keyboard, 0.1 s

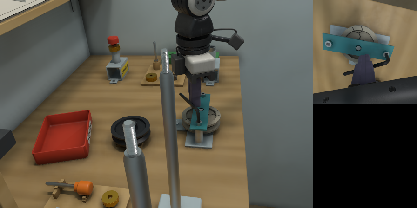R 58 336 547, 0 100 -1, 21 -1 -98, 0. Base. Camera 421, -4 52 85, 100 8 0

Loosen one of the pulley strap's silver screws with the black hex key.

> a10 s13 e1
